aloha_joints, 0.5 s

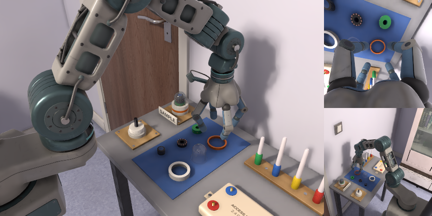R joints 20 -5 30 102 -2 46 18, 615 -156 79, 5 2 -100, 85 -53 3, 72, tips 0 -45 158, 46 0 157, 0 45 157, -45 0 157. Torso joints 524. Camera 75 -551 591, 52 64 -56, 75 -66 -4
[0.349, -0.081, 0.518, 1.775, -0.039, 0.806, 0.318, 0.45, 0.000, -0.045, 0.158, 0.046, 0.000, 0.157, 0.000, 0.045, 0.157, -0.045, 0.000, 0.157, 0.524]

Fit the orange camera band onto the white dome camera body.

[0.343, -0.101, 0.618, 1.705, 0.000, 0.818, 0.235, 0.45, 0.000, -0.045, 0.158, 0.046, 0.000, 0.158, 0.000, 0.046, 0.158, -0.046, 0.000, 0.158, 0.524]
